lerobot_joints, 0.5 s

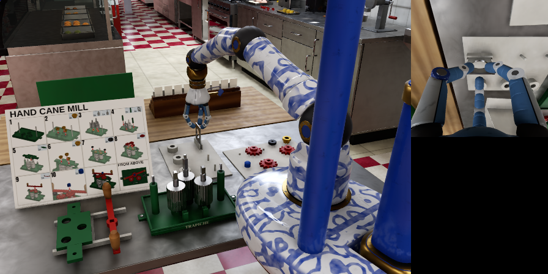R joints 8 63 5 53 -6 64 -138, 680 -62 103, 0 -1 -100, -70 71 0, 24, tips 0 -20 146, 17 10 147, -17 10 147. Torso joints 581. Base. Camera -417 630 689, 75 -49 -44, -55 -83 -1
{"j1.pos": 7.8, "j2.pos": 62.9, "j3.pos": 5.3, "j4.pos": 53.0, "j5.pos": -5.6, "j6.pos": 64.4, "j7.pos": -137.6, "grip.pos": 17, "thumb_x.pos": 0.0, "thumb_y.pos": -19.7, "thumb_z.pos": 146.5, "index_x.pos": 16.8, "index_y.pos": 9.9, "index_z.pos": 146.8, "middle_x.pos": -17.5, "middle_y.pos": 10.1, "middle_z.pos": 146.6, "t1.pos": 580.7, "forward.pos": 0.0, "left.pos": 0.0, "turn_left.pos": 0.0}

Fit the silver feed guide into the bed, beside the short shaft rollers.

{"j1.pos": 7.8, "j2.pos": 63.4, "j3.pos": 5.3, "j4.pos": 53.5, "j5.pos": -5.7, "j6.pos": 63.4, "j7.pos": -137.5, "grip.pos": 3, "thumb_x.pos": 0.0, "thumb_y.pos": -9.9, "thumb_z.pos": 146.5, "index_x.pos": 7.6, "index_y.pos": 4.3, "index_z.pos": 147.0, "middle_x.pos": -9.1, "middle_y.pos": 5.8, "middle_z.pos": 146.7, "t1.pos": 580.7, "forward.pos": 0.1, "left.pos": 0.1, "turn_left.pos": 0.0}
